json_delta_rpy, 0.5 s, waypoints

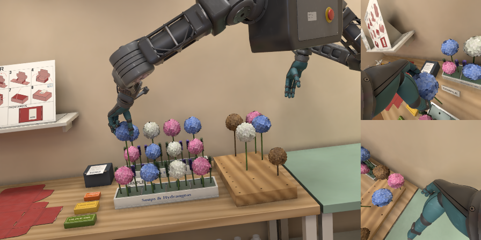R 250 -395 340, -25 49 -83, 77 -43 -48, 96, tips 15 -12 123, 21 106 124, 4 106 125, -13 107 122. L 609 306 278, 2 -6 -100, -98 -20 0, 62, tips 15 -6 124, 24 -84 125, 6 -82 125, -10 -40 65. Base. Camera -634 1067 617, 74 -64 -21, -67 -74 -11

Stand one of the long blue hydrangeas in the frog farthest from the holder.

{"right": {"position": {"x": 0.0, "y": -0.2, "z": 0.1}}, "left": {"position": {"x": 1.9, "y": 2.9, "z": -6.5}, "rotation": {"roll": 0.1, "pitch": -0.1, "yaw": 0.0}, "grip": 0.49, "thumb": {"thumb_x": -0.3, "thumb_y": -3.7, "thumb_z": 0.2}, "index": {"index_x": -0.9, "index_y": 3.5, "index_z": -0.2}, "middle": {"middle_x": 0.0, "middle_y": 0.8, "middle_z": -0.1}, "ring": {"ring_x": 0.0, "ring_y": -0.1, "ring_z": 0.0}}, "base": {"forward": -0.1, "left": -0.1, "turn_left": 0.0}}
